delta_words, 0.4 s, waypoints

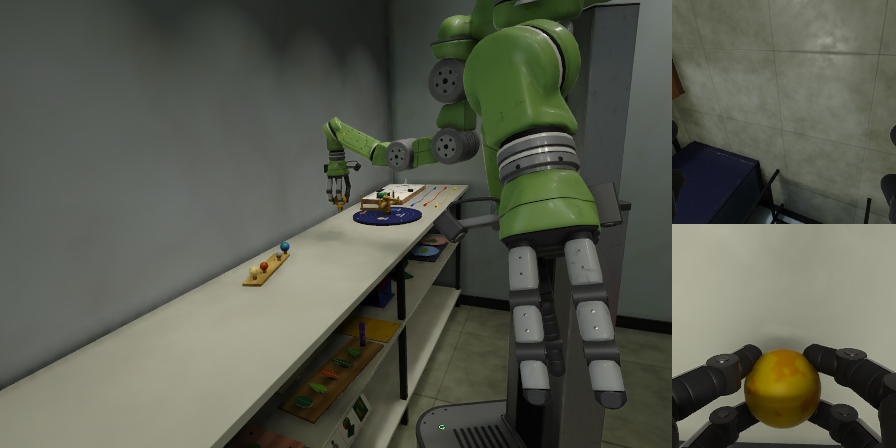R -6 297 1466, -1 100 -1, -39 -1 -92, 24, tips 19 -20 145, 18 19 145, -18 18 145, -18 -19 145. L 163 191 260, -1 87 -50, 50 44 75, 126, tips 18 74 147, 18 -74 147, -18 -74 147, -18 74 147. Base. Camera 437, -2 25 97, 100 7 0

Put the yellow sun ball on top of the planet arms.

R right 88 up 10 away 116 ccw 27 close 15t499511496i501483494m501487496r501516494 L right 0 tipaway 0 B500500500
